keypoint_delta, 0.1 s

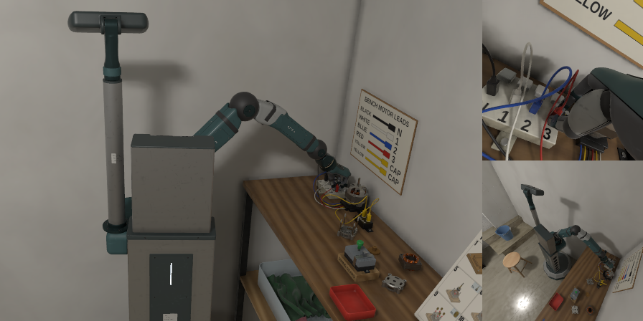R 447 900 1827, 4 97 22, 99 -7 13, 0, tips 18 37 124, 16 57 125, 7 45 63. Base. Camera 943, 3 40 91, 100 -7 0

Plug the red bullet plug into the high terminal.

R501498501498500498498500498t501527488i506472486m500500500 B500500500
